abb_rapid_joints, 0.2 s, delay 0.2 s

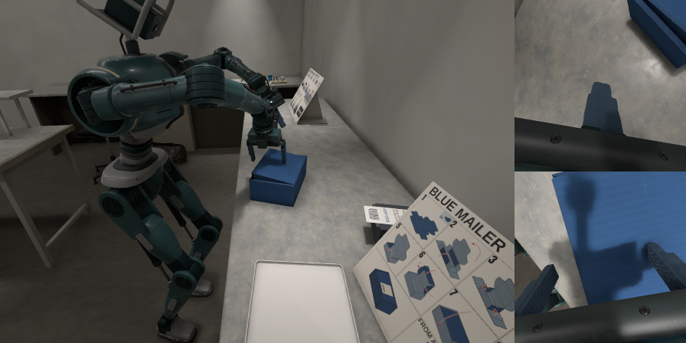R joints 101 9 -116 92 99 -53 -2, 448 51 105, 8 21 -97, 99 -16 5, 110. L joints 109 71 -121 123 64 -50 -1, 478 274 163, 54 -15 -82, -77 -49 -41, 0. Torso joints 402. Base. Camera 586 -865 551, -17 86 -47, 98 18 -4
T_ROB_R: MoveAbsJ [101.1,8.7,-116.1,91.8,98.7,-52.9,-1.9], vmax, fine, tool0;
T_ROB_R: g_MoveTo 109.9;
T_ROB_L: MoveAbsJ [109.4,71.1,-120.8,122.8,63.7,-49.6,-0.8], vmax, fine, tool0;
T_ROB_L: g_MoveTo 0.0;
Set_torso [401.5];
Set_base [0.0,0.0,0.0];

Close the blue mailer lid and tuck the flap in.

T_ROB_R: MoveAbsJ [99.1,8.2,-116.9,91.0,97.7,-51.9,-1.9], vmax, fine, tool0;
T_ROB_R: g_MoveTo 109.6;
T_ROB_L: MoveAbsJ [112.0,63.3,-120.3,113.7,79.5,-56.3,-23.1], vmax, fine, tool0;
